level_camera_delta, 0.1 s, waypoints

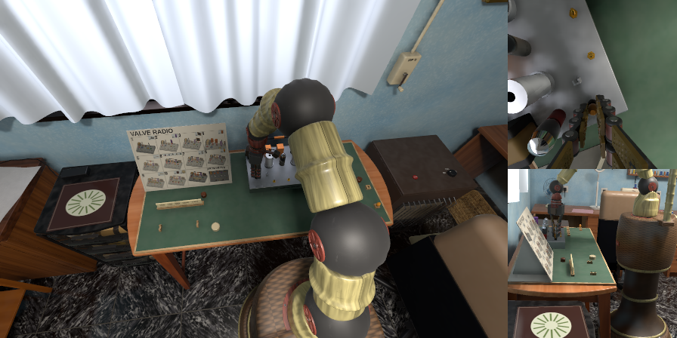R 15 860 582, 0 100 -1, -24 -1 -97, 12. Base. Camera 959, 0 82 58, 100 0 0

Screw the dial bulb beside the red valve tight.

R499499501500576499488 B501500500
